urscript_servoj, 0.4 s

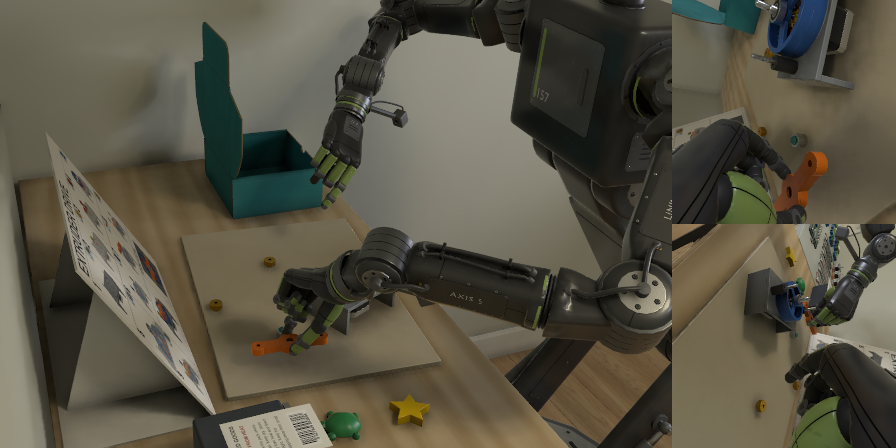R joints 62 72 -83 127 60 -33 -31, 426 -192 920, 54 -6 -84, 11 99 0, 57, tips 15 -2 124, 15 96 126, 6 43 74, -10 40 66, -21 39 59. L joints 46 37 -53 86 74 -50 -71, 569 132 857, 51 0 -86, 1 100 1, 15, tips 15 -26 124, 16 -69 125, 6 -44 67, -10 -40 59, -21 -40 53. Torso joints 445. Base. Camera 826 994 1529, -30 -83 -48, -95 32 5
servoj([1.0874, 1.2524, -1.4455, 2.2197, 1.0441, -0.5767, -0.5494]) # right
rq_move(104) # right
set_thumb([0.015, -0.002, 0.124]) # right
set_index([0.015, 0.096, 0.126]) # right
set_middle([0.006, 0.043, 0.074]) # right
set_ring([-0.010, 0.040, 0.066]) # right
set_little([-0.021, 0.039, 0.059]) # right
servoj([0.8022, 0.6500, -0.9307, 1.5064, 1.2955, -0.8738, -1.2306]) # left
rq_move(216) # left
set_thumb([0.015, -0.026, 0.124]) # left
set_index([0.016, -0.069, 0.125]) # left
set_middle([0.006, -0.044, 0.067]) # left
set_ring([-0.010, -0.040, 0.059]) # left
set_little([-0.021, -0.040, 0.053]) # left
set_torso([0.445])
set_base([0.000, 0.000, 0.0000])

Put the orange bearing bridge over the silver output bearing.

servoj([1.0875, 1.2519, -1.4456, 2.2189, 1.0447, -0.5767, -0.5500]) # right
set_little([-0.021, 0.040, 0.059]) # right
servoj([0.7936, 0.6577, -0.9350, 1.8830, 0.8740, -1.0249, -0.5786]) # left
rq_move(254) # left
set_thumb([0.017, -0.047, 0.118]) # left
set_index([0.018, -0.049, 0.120]) # left
set_middle([0.006, -0.044, 0.063]) # left
set_ring([-0.010, -0.042, 0.057]) # left
set_little([-0.021, -0.041, 0.051]) # left
set_base([0.000, 0.000, -0.0001])
